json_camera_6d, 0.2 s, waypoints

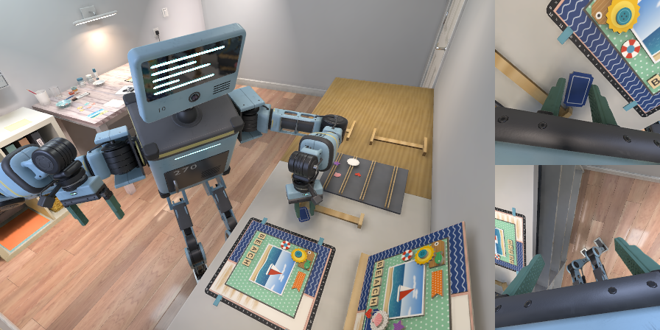R -413 148 772, 28 82 50, -96 20 21, 110. L 197 163 942, 15 80 58, -99 16 3, 37. Base. Camera 819, -7 -77 -63
{"right": {"position": [-0.413, 0.148, 0.772], "rotation": [-0.073, 0.536, -0.841, -0.959, 0.196, 0.207], "gripper": 0.110}, "left": {"position": [0.197, 0.163, 0.942], "rotation": [0.074, 0.580, -0.811, -0.986, 0.163, 0.027], "gripper": 0.037}, "base": [0.000, 0.000, 0.000]}

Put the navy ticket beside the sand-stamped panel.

{"right": {"position": [-0.413, 0.148, 0.772], "rotation": [-0.073, 0.536, -0.841, -0.958, 0.197, 0.208], "gripper": 0.110}, "left": {"position": [0.154, 0.191, 0.916], "rotation": [-0.028, 0.600, -0.800, -0.991, 0.089, 0.101], "gripper": 0.037}, "base": [0.000, 0.000, 0.000]}
